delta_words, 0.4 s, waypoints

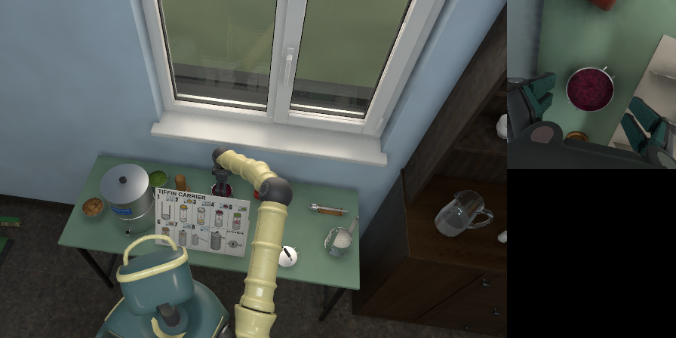R -86 1633 1036, 1 100 -1, -14 -1 -99, 112. Base. Camera 1735, 3 82 57, 100 -4 0

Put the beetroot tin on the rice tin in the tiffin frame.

R left 10 down 77 away 1 tipaway 1 cw 1 B500500500
